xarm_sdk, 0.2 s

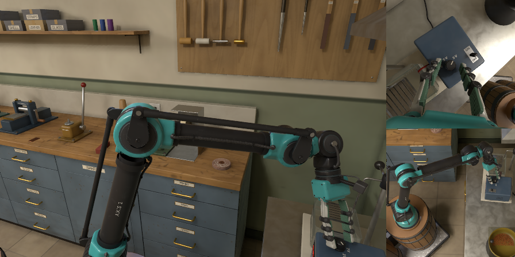R 795 -352 159, -5 -44 -90, -99 12 0, 48. Camera 219 -643 693, 40 83 -38, 90 -44 -1
arm.set_servo_cartesian([795.4, -352.4, 159.4, -179.8, -26.2, -97.1])
arm.set_gripper_position(354)

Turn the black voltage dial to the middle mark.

arm.set_servo_cartesian([795.0, -353.1, 156.9, -179.7, -26.2, -97.2])
arm.set_gripper_position(61)
